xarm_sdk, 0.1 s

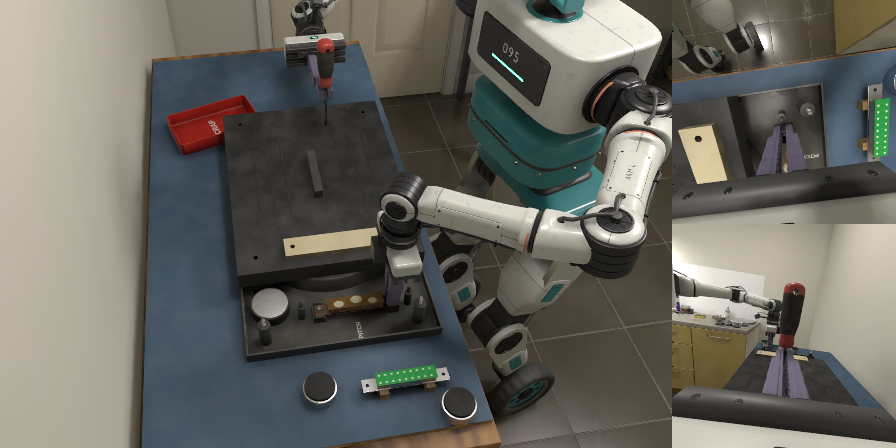R 446 -183 225, 27 96 -6, 96 -27 0, 5. L 494 213 45, 0 0 -100, 27 96 0, 8. Base. Camera 901 807 1020, -30 -61 -74, -90 43 1
right.set_servo_cartesian([446.0, -182.5, 225.2, -178.6, -86.7, 73.0])
right.set_gripper_position(33)
left.set_servo_cartesian([494.0, 213.3, 45.4, -180.0, -0.1, 164.5])
left.set_gripper_position(55)
base.move(0.0, 0.0, 0.0)

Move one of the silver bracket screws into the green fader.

right.set_servo_cartesian([446.0, -182.5, 225.4, -178.7, -86.8, 73.0])
right.set_gripper_position(0)
left.set_servo_cartesian([494.0, 213.3, 54.9, -180.0, -0.1, 164.5])
left.set_gripper_position(39)
base.move(0.0, -0.1, 0.0)
